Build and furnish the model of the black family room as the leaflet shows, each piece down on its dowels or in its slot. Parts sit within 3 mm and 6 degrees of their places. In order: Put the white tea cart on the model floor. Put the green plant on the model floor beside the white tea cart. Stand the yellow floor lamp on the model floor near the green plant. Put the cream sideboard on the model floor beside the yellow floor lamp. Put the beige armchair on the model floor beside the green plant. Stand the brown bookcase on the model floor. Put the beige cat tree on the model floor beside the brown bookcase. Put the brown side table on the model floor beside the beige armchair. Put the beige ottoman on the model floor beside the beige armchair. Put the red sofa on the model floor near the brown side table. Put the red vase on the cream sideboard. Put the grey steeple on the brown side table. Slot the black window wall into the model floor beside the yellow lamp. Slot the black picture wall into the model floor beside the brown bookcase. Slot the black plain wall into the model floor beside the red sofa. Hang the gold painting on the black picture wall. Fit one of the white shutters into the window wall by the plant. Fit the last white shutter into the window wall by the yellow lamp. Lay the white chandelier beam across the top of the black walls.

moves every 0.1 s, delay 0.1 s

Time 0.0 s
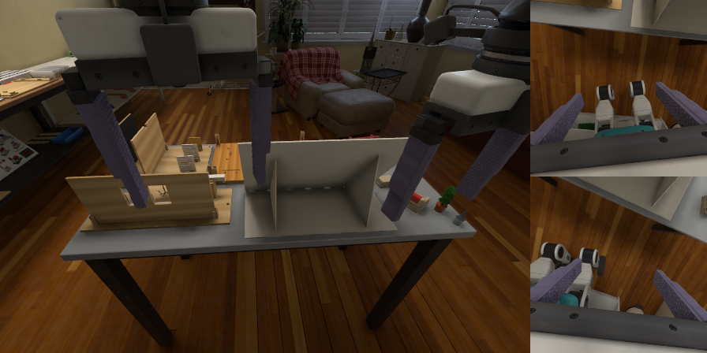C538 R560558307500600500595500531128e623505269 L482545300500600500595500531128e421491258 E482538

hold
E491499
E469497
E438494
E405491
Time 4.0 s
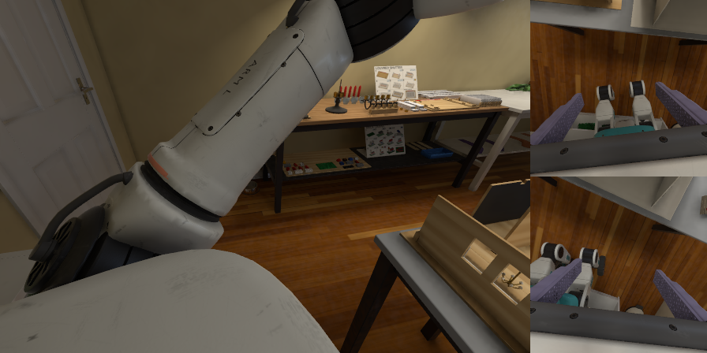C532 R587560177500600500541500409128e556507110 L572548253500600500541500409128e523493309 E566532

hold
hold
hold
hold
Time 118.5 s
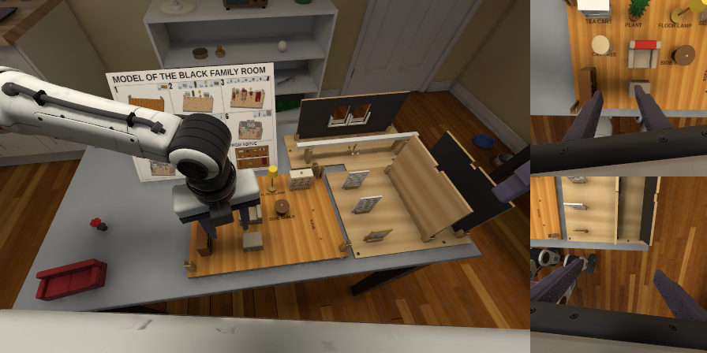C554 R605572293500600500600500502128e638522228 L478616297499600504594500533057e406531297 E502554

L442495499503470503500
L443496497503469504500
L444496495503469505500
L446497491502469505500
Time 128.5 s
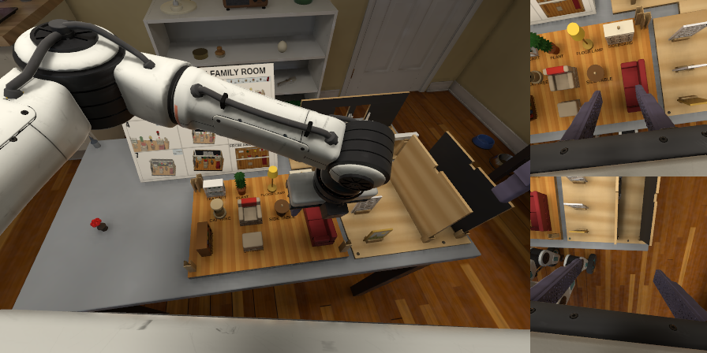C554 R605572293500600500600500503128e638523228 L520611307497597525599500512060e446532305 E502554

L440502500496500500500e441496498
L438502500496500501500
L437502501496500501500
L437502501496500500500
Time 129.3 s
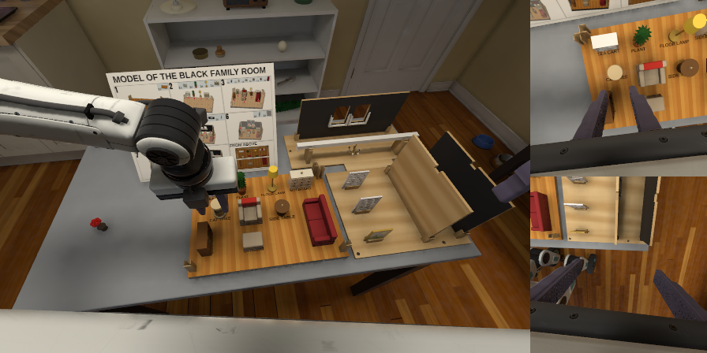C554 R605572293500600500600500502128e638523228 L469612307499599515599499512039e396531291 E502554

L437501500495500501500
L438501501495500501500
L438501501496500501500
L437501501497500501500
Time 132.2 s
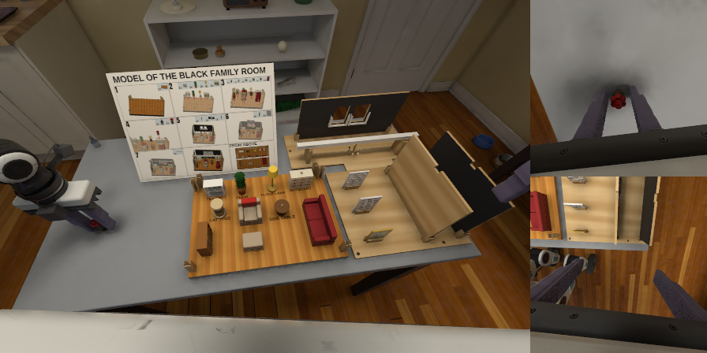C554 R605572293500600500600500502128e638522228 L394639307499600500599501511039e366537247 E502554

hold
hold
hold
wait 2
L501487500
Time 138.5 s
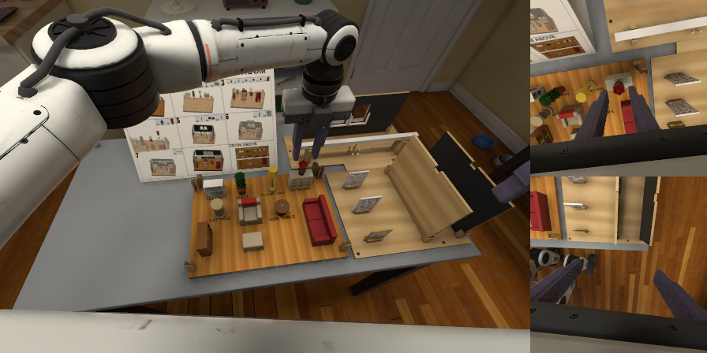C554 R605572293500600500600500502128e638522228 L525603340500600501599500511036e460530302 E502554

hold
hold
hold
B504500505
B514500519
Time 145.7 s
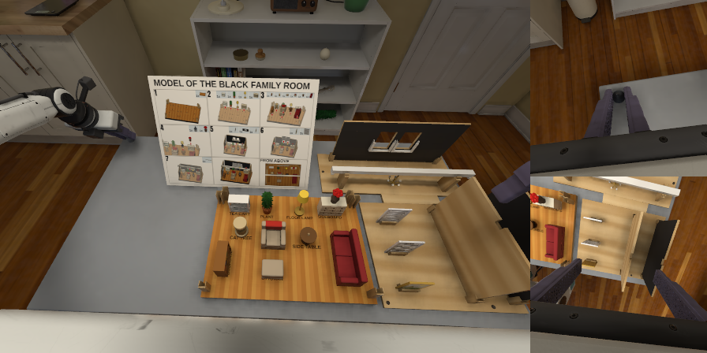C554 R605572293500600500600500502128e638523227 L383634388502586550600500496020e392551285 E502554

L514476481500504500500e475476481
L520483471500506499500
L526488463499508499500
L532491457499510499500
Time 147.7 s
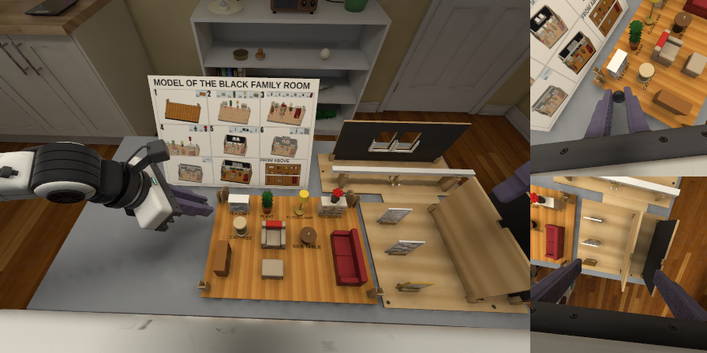C554 R605572293500600500600500502128e638522228 L470614309541587528556500417020e372537263 E502554

L562500488500514500500e542502552
L561499489500513499500e547504546
L561499489500512499500e550504541
L559500489500511499500
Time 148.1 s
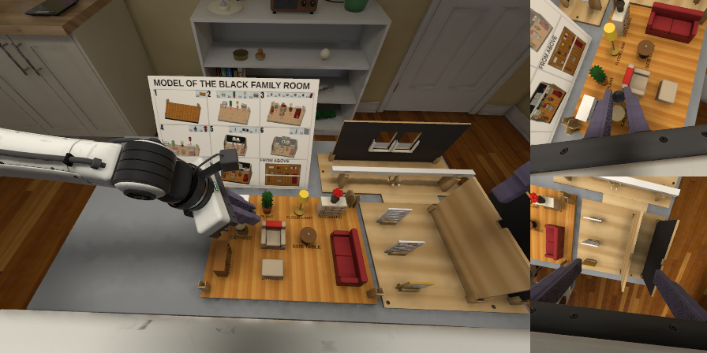C554 R605572293500600500600500502128e638522228 L497614304546587519538500407020e390539286 E502554

L557500489500510499500
L551501490500509499500
L542504493500507499500
L527512495
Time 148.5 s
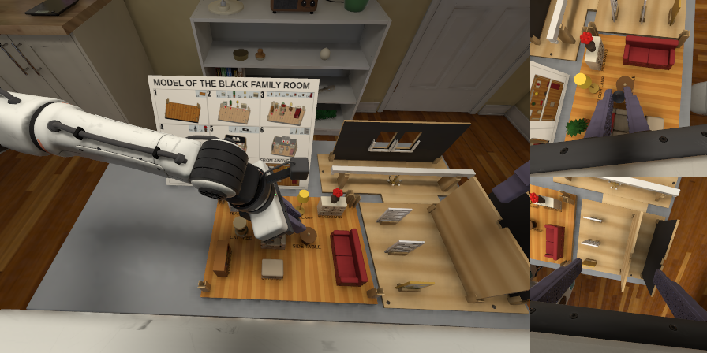C554 R605572293500600500600500502128e638522228 L521615300549587511524500403020e413541299 E502554

L514518498501501500500
L505513500501501500500
hold
L499501500
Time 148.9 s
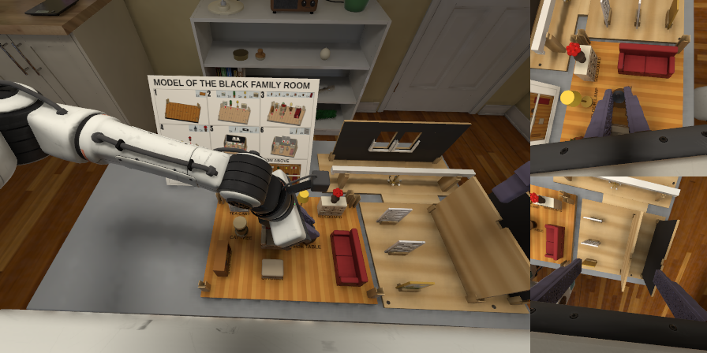C554 R605572293500600500600500503128e638522228 L527620299549587511521500402020e421546301 E502554

hold
hold
L499501500500500499500
L500501500501500499500
L500502499501500499500
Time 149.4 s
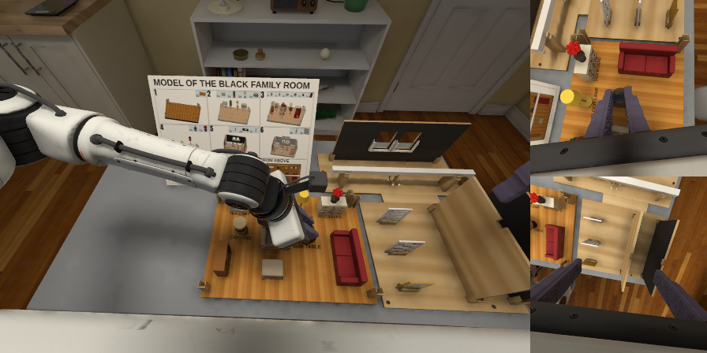C554 R605572293500600500600500502128e638522228 L527621299550586511521500402020e421546301 E502554

L501502499501500499500
L500503500e500499500
L500505500
L500505500
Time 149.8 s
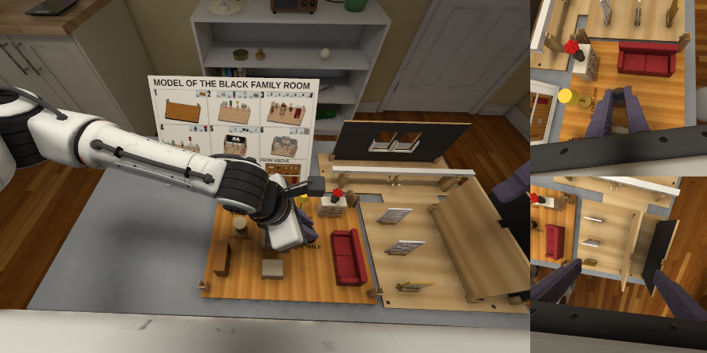C554 R605572293500600500600500502128e638523228 L527622299551585512521501402020e420547301 E502554

L499507500
L500500500
hold
L501500500500500500500
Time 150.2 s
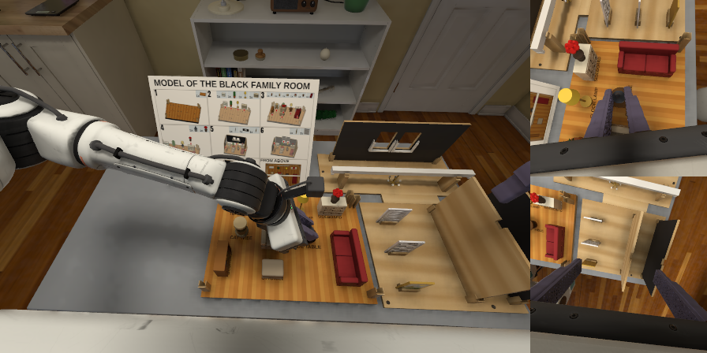C554 R605572293500600500600500502128e638523228 L527622299551585512521501402020e420547301 E502554

hold
hold
hold
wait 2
L500500500501500501500
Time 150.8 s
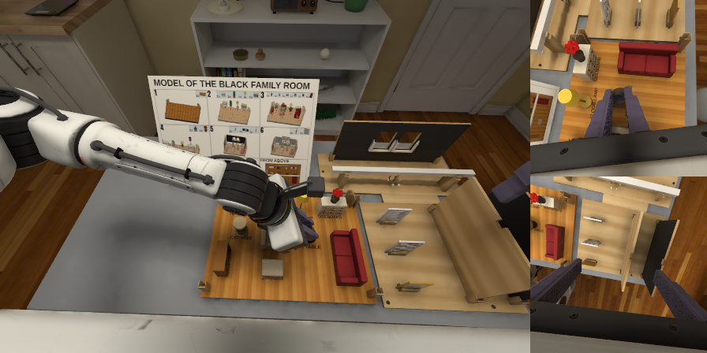C554 R605572293500600500600500502128e638522228 L527622299551585512521501402020e420547301 E502554

hold
L501499500501500501500
hold
L500500500501500501500
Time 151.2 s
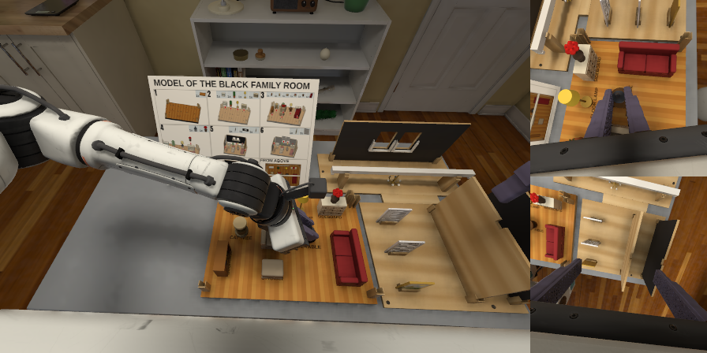C554 R605572293500600500600500502128e638522228 L527622299550586514521503402020e422547301 E502554

L500500500
L501500500501500501500
hold
L500500501501500501500
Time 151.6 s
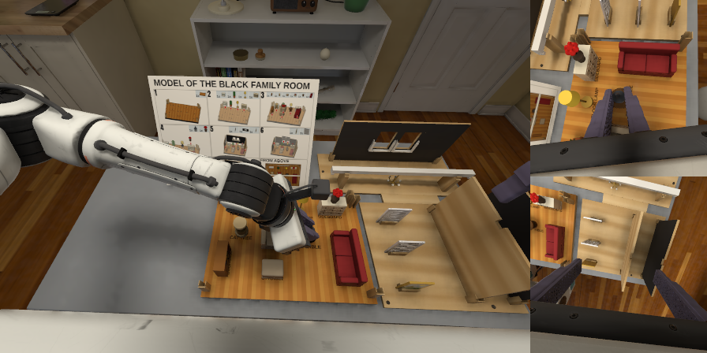C554 R605572293500600500600500502128e638522228 L528622299548586515521505402020e423547302 E502554

hold
hold
L501502499
L501504499
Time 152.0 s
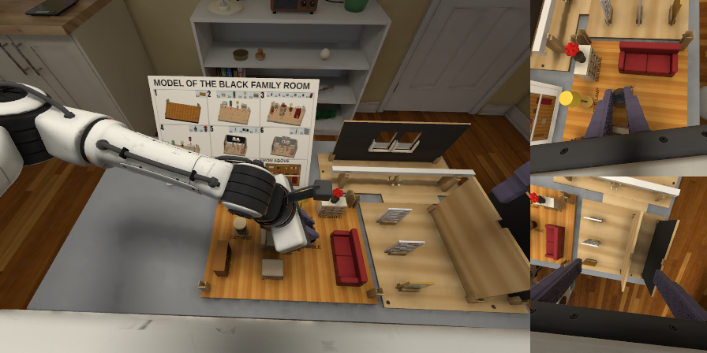C554 R605572293500600500600500502128e638522228 L528622299548586515521506402020e423547302 E502554

L500505500
L500505500
hold
L500501500
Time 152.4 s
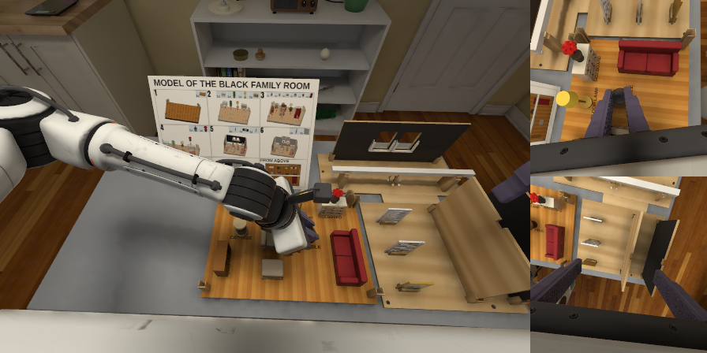C554 R605572293500600500600500502128e638523228 L528624299548587515521505402020e423548301 E502554

hold
hold
L500501500500500501510
hold
hold
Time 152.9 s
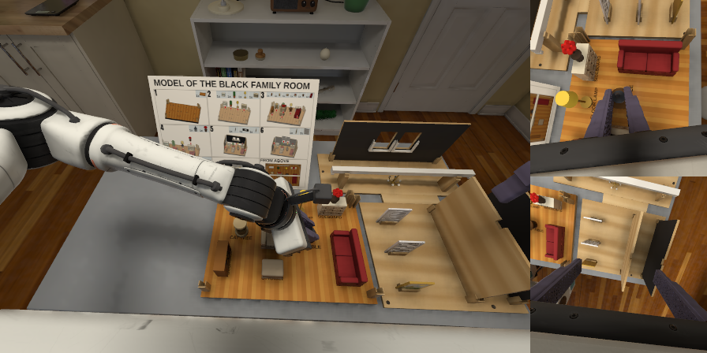C554 R605572293500600500600500502128e638523228 L528624299548587515521506402020e424548302 E502554

hold
hold
hold
L498497500
L492487498
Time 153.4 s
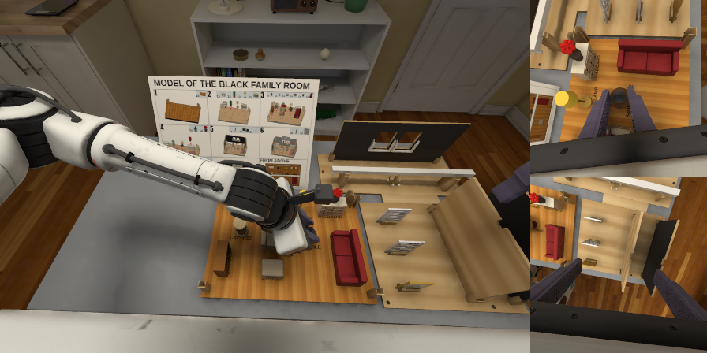C554 R605572293500600500600500502128e638523228 L528624299547587515521506402030e424548302 E502554

L487476496
L487471495
L486471496
L484472498500500501500e484476497
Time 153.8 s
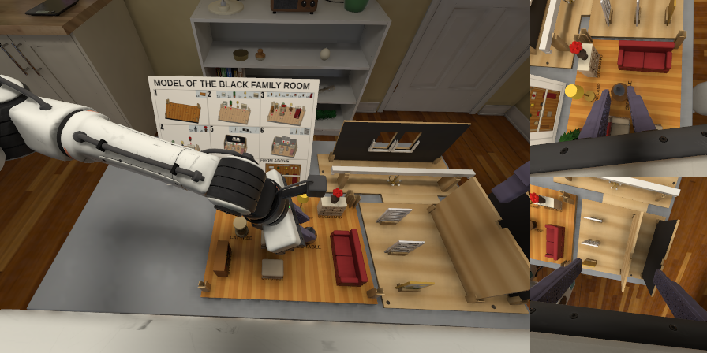C554 R605572293500600500600500502128e638523228 L523615297547587515521506402030e419542301 E502554

L479474500499500502500
L469478501499500503500
L457482501499500504500
L448482501498500506500
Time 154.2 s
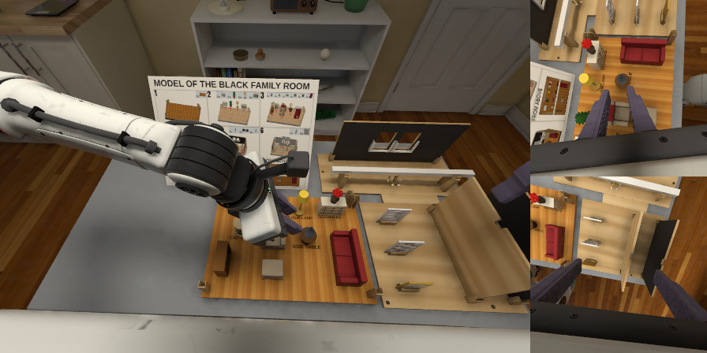C554 R605572293500600500600500502128e638523228 L510603297544588515521506402030e404531296 E502554

L442481501498500507500
L440481501497500508500
L438481501497500509500e459485461
L438481501497500509500e464488459
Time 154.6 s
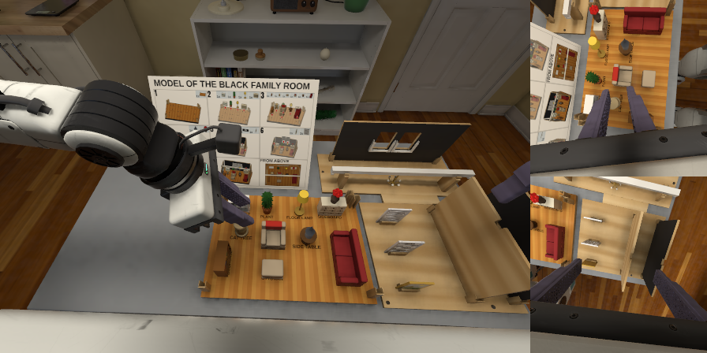C554 R605572293500600500600500503128e638523228 L488596297537592513521505402030e389526285 E502554

L438481501497500509500
L437480501497500510500
L437480502497500510500
L438480502496500510500
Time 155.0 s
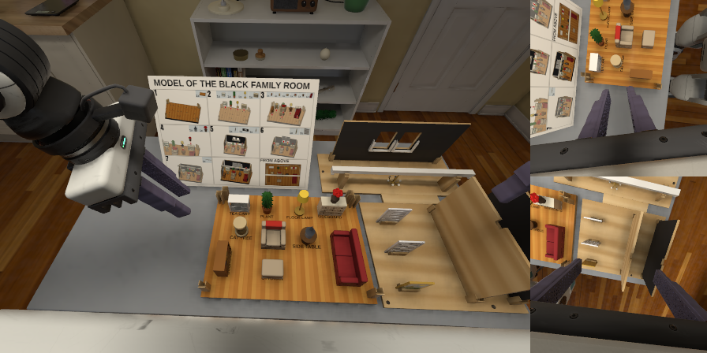C554 R605572293500600500600500502128e638523228 L461586297525596509521504402030e374523265 E502554

L437480501496500510500
L437480501497499509500
L437480502497499509500
L438480502497500509500
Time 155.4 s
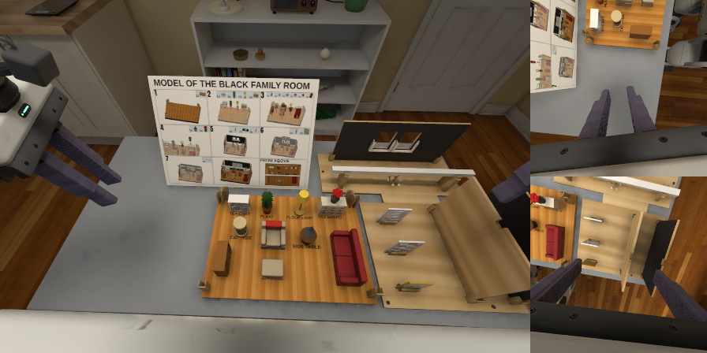C554 R605572293500600500600500502128e638523228 L434578297513599505521502402030e367526250 E502554

L441481502497500508500
L447484502498499506500
L455490501499499505500
L469504501499500504500
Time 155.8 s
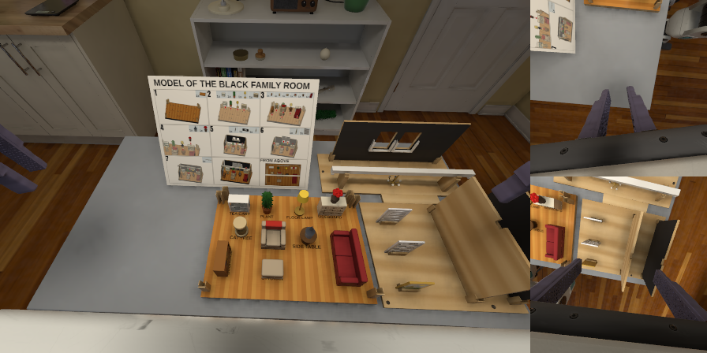C554 R605572293500600500600500502128e638523228 L407569298503600501521500402030e364529240 E502554

L483514501
L493511501
L498504501
hold
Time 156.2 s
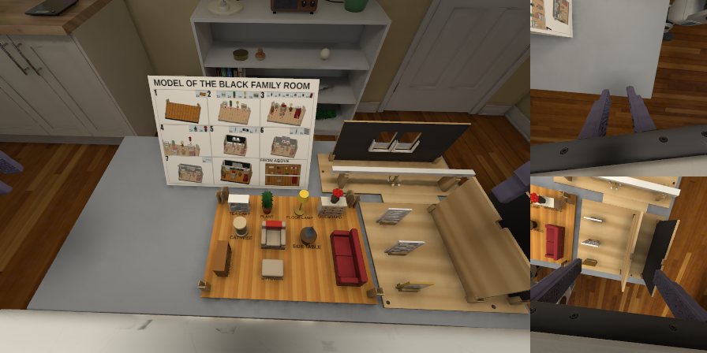C554 R605572293500600500600500502128e638523228 L400572298501600500521500402030e364531237 E502554

hold
hold
R500500500500501500500
R501500500500502501500
R501501501500504502500
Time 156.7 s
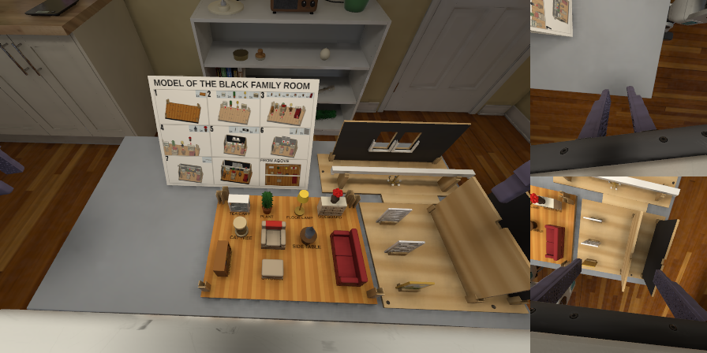C554 R605572293499600500600501501128e638523228 L400572298500600500521500402030e364531237 E502554

R502502502500506503500
R502503502500508504500
R502504502500510505500e501510498
R502505503500511506500e501511497
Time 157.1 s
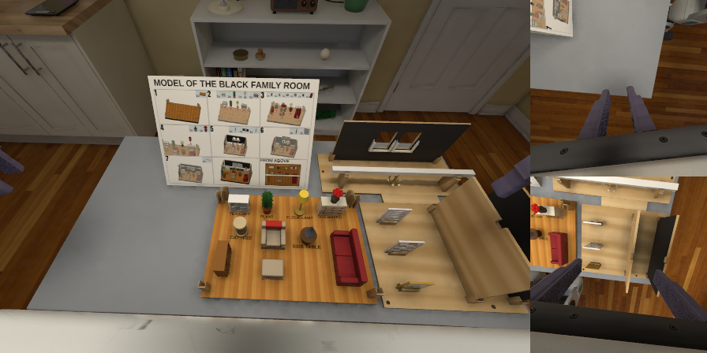C554 R606573293494600500599506491128e638526227 L400572298500600500521500402030e364531237 E502554

R501505504500512507500e501515499
R499507505499514508500
R498508507498514508500
R496508509498514509500e500518505
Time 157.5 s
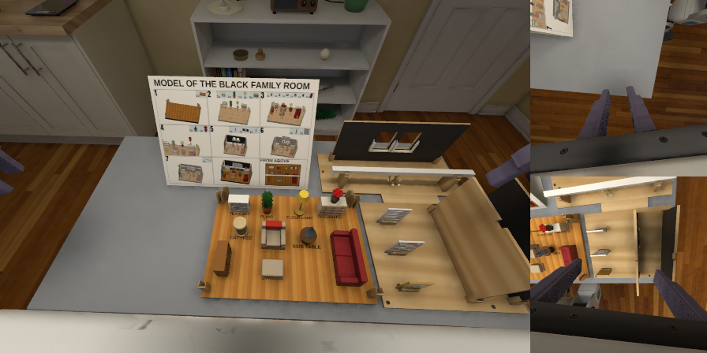C554 R606576295483599501594517472128e639532227 L400572298500600500521500402030e364531237 E502554

R493508510497515509500e500525507
R490509513497515510500
R488509514495515510500
R485507517494514510500e496521517
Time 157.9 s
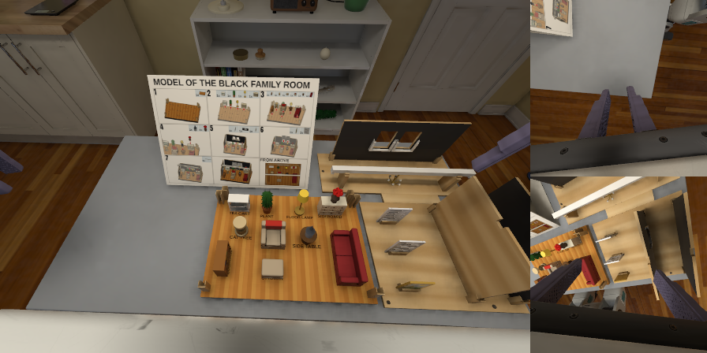C554 R602579301467594501580529447128e638543231 L400572298500600500521500402030e364531238 E502554

R482506519494512509500e495516520
R479505520493512508500e494513523
R476504522492511507500e492513527
R474501523492510506500e491508530
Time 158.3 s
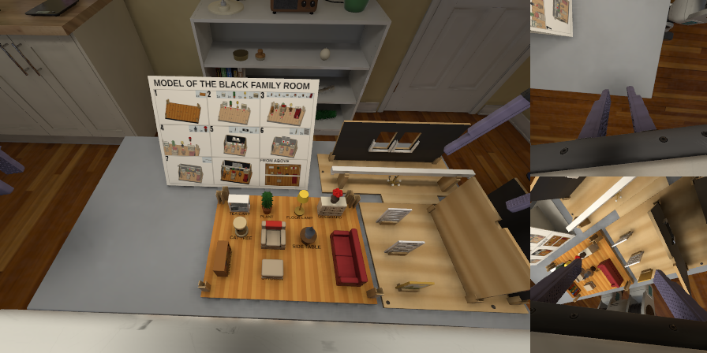C554 R594582309456590499567531432128e636548239 L400572298500600500521500402030e364531238 E502554

R472499523492509505500e490503531
R472496523492509503500e488500533
R472494523491508500500e487495533
R473492522492508498500e486490534
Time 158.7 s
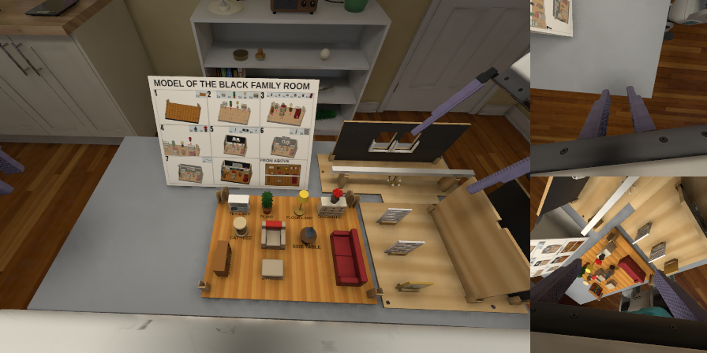C554 R580581320451587492554522419128e629550258 L400573298500600500521500402030e364531237 E502554

R474489521493508496500e486485531
R476487520493508494500e484479532
R479486519494508493500e483477530
R482485518495508491500e483476525
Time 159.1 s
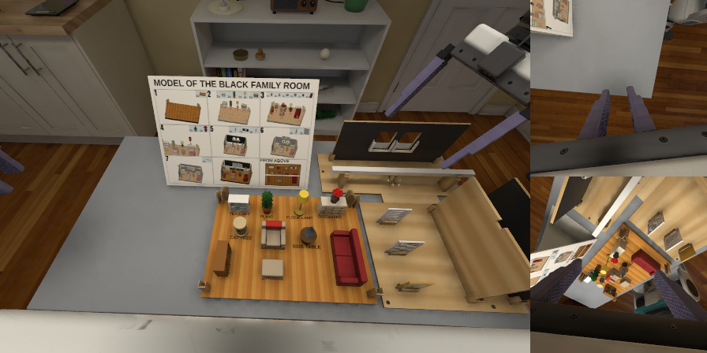C554 R571576328456589487546510412128e624544268 L400572298500600500521500402030e364531238 E502554

R485483517497509490500e484472522
R488481517498510489500e483469518
R491480516499510489500e483469516
R495480514500511489500e485469511
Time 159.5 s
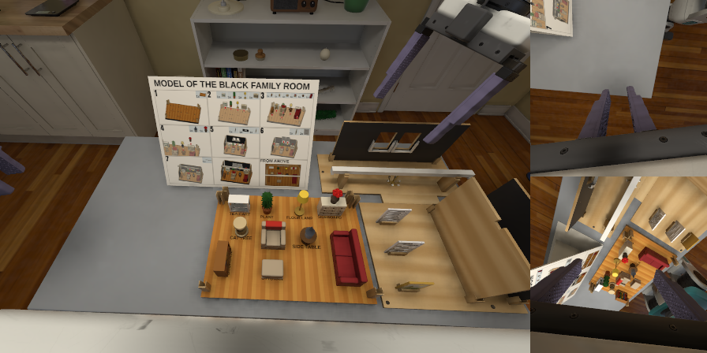C554 R564569335469594487534498406128e616532279 L400573298500600500521500402030e364531237 E502554

R498480513501511489500e485470509
R500479512501511489500e484471507
R501479510502510489500e485473505
R502480509503510490500e488475501
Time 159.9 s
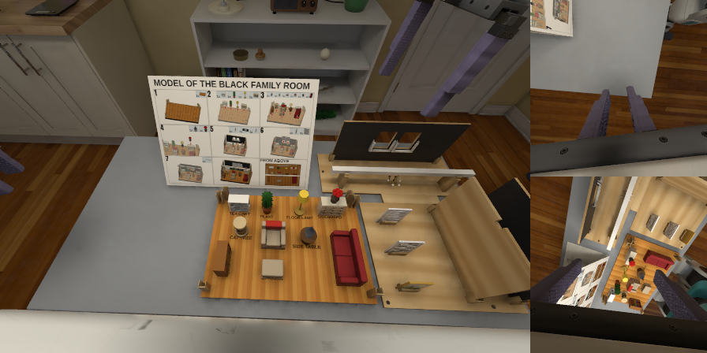C554 R564559341484598492517495402128e609518283 L400572298500600500521500402030e364531237 E502554

R503482508503509492500e489478501
R504483507503508493500e490481500
R504485506503507494500e492484499
R503488504502506495500e493487499
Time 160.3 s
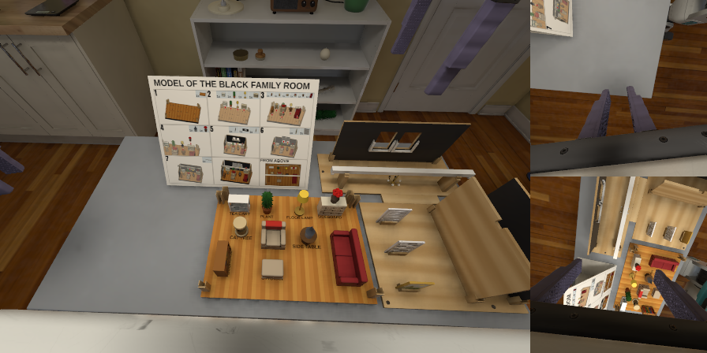C554 R565551344496600498503498400128e603509284 L400572298500600500521500402030e364531237 E502554

R503492503502504497500e496491499
R502495502501502498500
hold
R500499500
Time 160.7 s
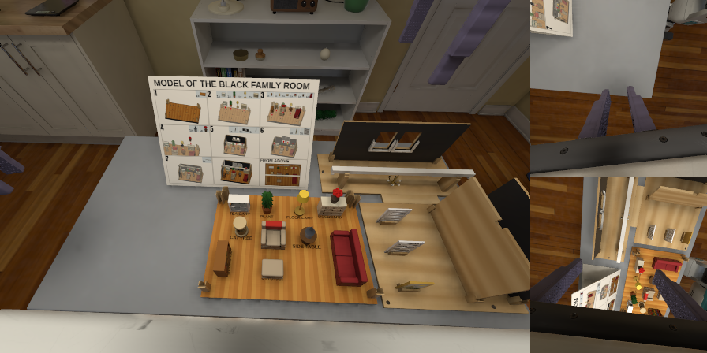C554 R566548345500600500497500400128e601504283 L400572298500600500521500402030e364531237 E502554

hold
hold
R501502501
R508512506
R516523511500500500460
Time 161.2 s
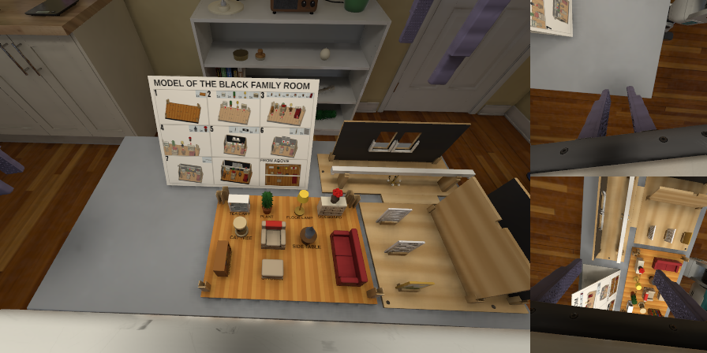C554 R567549346500600500498500400128e601504284 L400572298500600500521500402030e364531238 E502554

R522532515500500500460
R525537518500500500460
R528542520500500500460
R531544522501500500460
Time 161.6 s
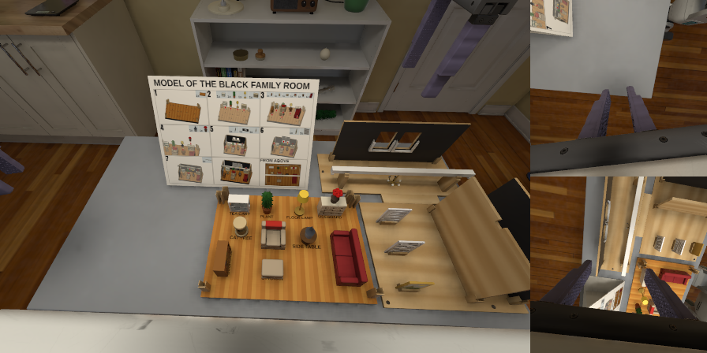C554 R576563353500600499498499400083e603511285 L400572298500600500521500402030e364531237 E502554

R531544522501500500460
R529543521501501500466
R525539518
R520535515
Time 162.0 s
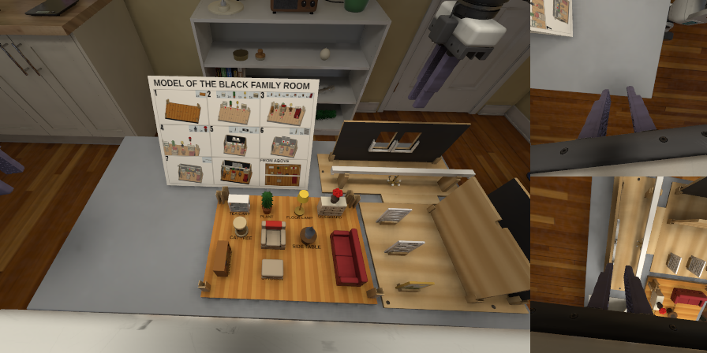C554 R590583362499600499497499400020e603521288 L400572298500600500521500402030e364531237 E502554

R512530510
R505525505
R501514502
R500504501
